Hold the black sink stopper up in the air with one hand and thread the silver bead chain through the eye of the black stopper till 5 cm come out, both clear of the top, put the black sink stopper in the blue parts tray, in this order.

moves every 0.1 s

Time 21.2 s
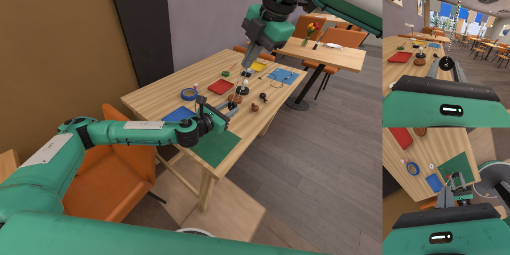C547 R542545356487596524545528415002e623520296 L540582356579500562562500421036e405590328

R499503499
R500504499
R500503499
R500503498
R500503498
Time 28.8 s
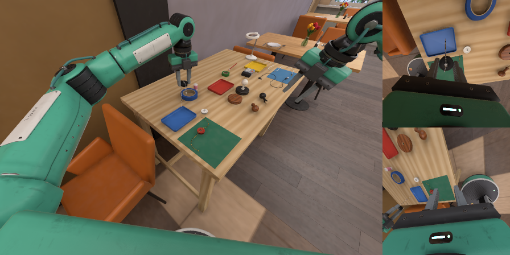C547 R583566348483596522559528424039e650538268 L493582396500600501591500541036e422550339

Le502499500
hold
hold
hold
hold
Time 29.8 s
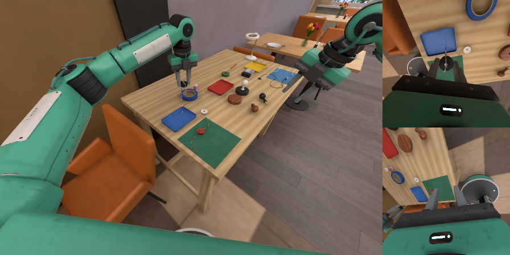C547 R583567348483596522559528424039e650539268 L492583396500600500591500541036e422551339

L499504499
L499510499500499499500
L498520499
L498528499
L496535497
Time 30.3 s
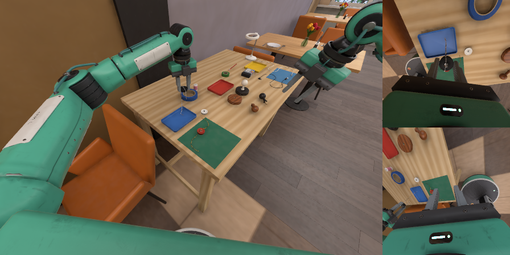C547 R583567348483596522559528424039e650539268 L492591396501600500591499542036e420555339

L493538496
L489538494
L486536493
L484534492e484516495
L482533492
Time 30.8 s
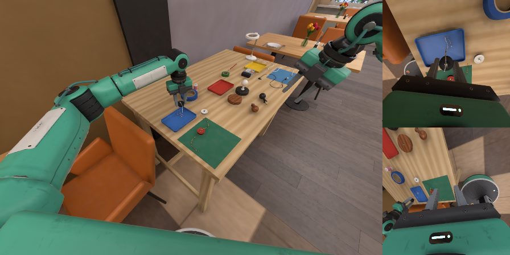C547 R583566348483596522559528424039e650538268 L487611394501600500591499542036e413566336

L482532492
L483532491500500500500
L484530491
L487526493
L490519495
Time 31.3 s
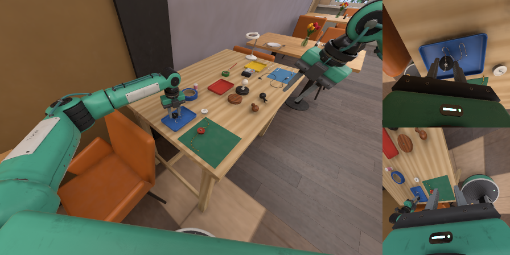C547 R583566348483596522559528424039e650538269 L479627390501600500591499542036e404574332

L493513496
L494509496
L495506497
L497503498
hold
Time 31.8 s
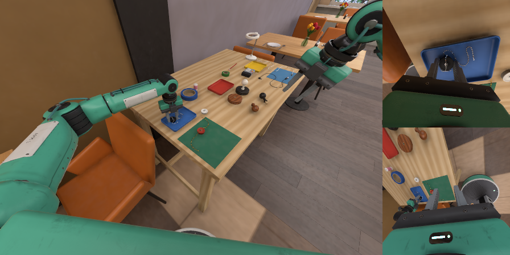C547 R583566348483596522559528424039e650538269 L476632389501600500591499542036e402576331

hold
L499501499500500500518
hold
hold
hold
L500499499
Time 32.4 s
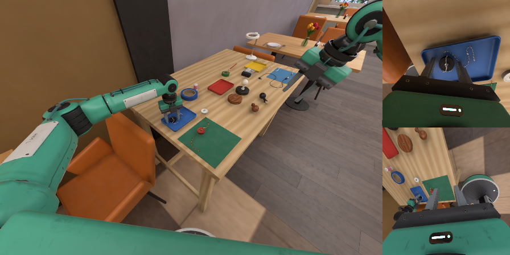C547 R583566348483596522559528424039e650538269 L476632389501600500591499542054e402577331

R499499499 L500495499
L500488499
L500477499e502487504
L499466499
L499457499
